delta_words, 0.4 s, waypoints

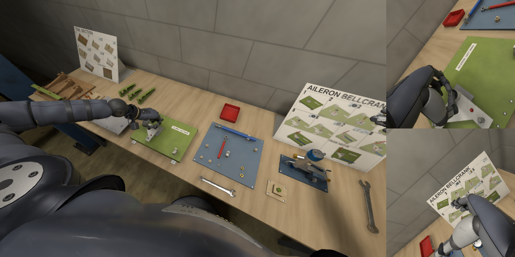R 486 255 212, -49 43 76, 87 29 40, 96, tips 15 -12 123, 21 106 124, 4 106 125, -13 107 122, -28 104 102. L -201 563 397, 0 100 -1, -80 -1 -60, 2, tips 18 -34 106, 19 -57 108, 7 -45 63, -10 -43 56, -22 -42 51. Base. Head 17 56. Camera 614, 0 83 56, 100 0 0

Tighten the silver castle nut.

R right 0 L down 1 cw 28 close 2t501491495i502510495m500500500r500500500l501501500 B500500500
